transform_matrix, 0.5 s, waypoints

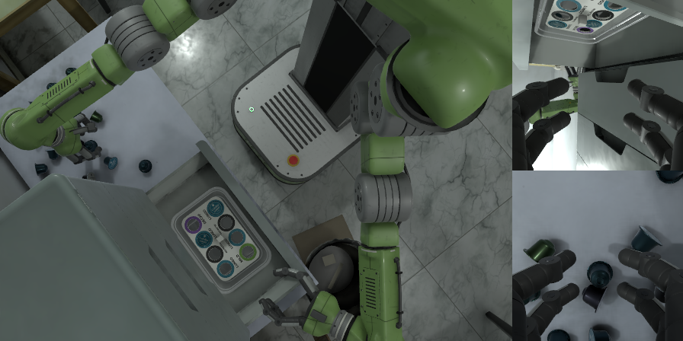R 599 -231 49, -17 8 -98, 42 91 0, 38, tips 18 -27 146, 18 27 147, -18 27 147, -18 -27 147. L 450 344 196, 41 -84 -36, 90 44 0, 54, tips 19 35 147, 18 -34 147, -18 -35 147, -18 35 147. Base. Camera 371 177 1230, -5 -6 -100, -78 63 0
right matrix: -0.892 0.422 -0.165 0.599 0.415 0.907 0.075 -0.231 0.181 -0.002 -0.983 0.049; gripper: 0.038; thumb: 0.018 -0.027 0.146; index: 0.018 0.027 0.147; middle: -0.018 0.027 0.147; ring: -0.018 -0.027 0.147
left matrix: -0.160 0.899 0.407 0.450 0.326 0.437 -0.838 0.344 -0.932 -0.001 -0.363 0.196; gripper: 0.054; thumb: 0.019 0.035 0.147; index: 0.018 -0.034 0.147; middle: -0.018 -0.035 0.147; ring: -0.018 0.035 0.147
base: 0.000 0.000 0.000

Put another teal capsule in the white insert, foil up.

right matrix: -0.892 0.421 -0.162 0.602 0.414 0.907 0.075 -0.230 0.179 0.000 -0.984 0.012; gripper: 0.031; thumb: 0.018 -0.022 0.146; index: 0.018 0.021 0.147; middle: -0.018 0.021 0.147; ring: -0.018 -0.021 0.147
left matrix: -0.159 0.899 0.407 0.450 0.326 0.437 -0.838 0.344 -0.932 -0.001 -0.363 0.196; index: 0.018 -0.035 0.147
